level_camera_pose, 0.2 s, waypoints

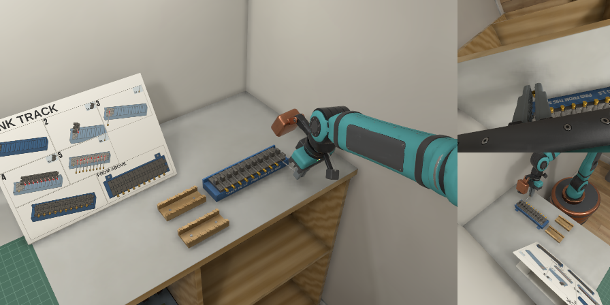R 192 789 862, -20 94 28, -81 0 -58, 7. Camera 824, 0 64 77, 100 0 0
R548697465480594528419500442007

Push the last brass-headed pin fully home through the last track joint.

R547697466480594528419500442000
